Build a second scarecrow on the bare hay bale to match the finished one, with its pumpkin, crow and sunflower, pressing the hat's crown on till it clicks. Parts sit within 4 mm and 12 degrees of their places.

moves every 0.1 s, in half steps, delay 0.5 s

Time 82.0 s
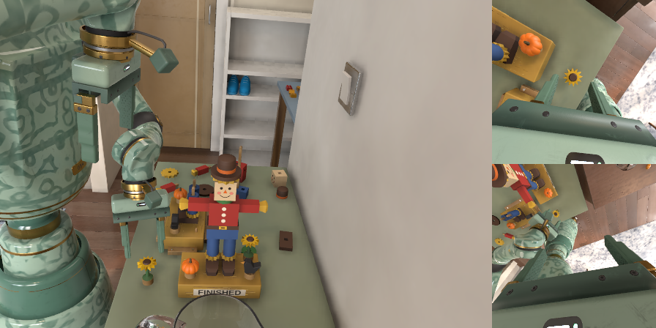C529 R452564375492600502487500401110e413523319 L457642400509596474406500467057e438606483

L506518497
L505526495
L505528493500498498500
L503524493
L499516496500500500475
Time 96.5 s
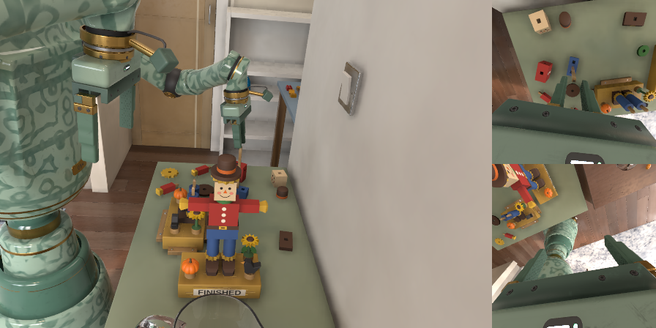C529 R452564375492600502487500401110e413523319 L504617491514599496471500404026e448590539

L500508500
hold
hold
L500496500
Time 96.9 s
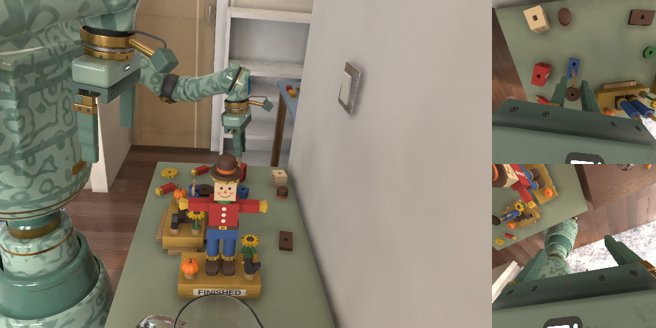C529 R452564375492600502487500401110e413523319 L505625491513599496472500404026e446594537

L500484500
L498470500500502500500
L495456493498508500500
L490448488500512500500
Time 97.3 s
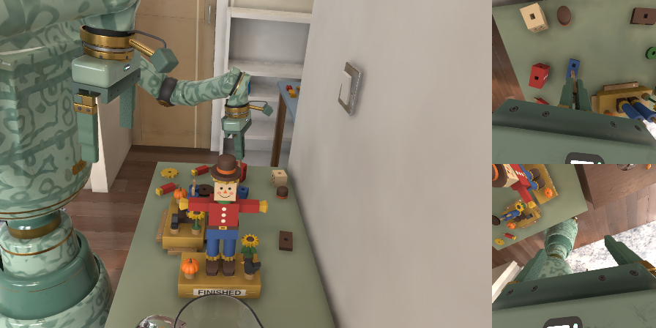C529 R452564375492600502487500401110e413523319 L505627491513599496472500404006e445596535

L489458486500514500500
L491476485500512502500
L491486487500510500500
L491488487500512500500
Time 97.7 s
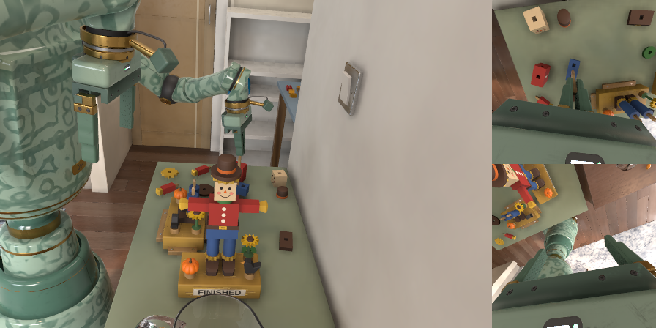C529 R452564375492600502487500401110e413523319 L505623491513599496471500404006e446594536

L486480480500522500500e511484504
L480472469500534500500e517474503
L474464460500546500500e519476494
L471458455498552500500e523472492
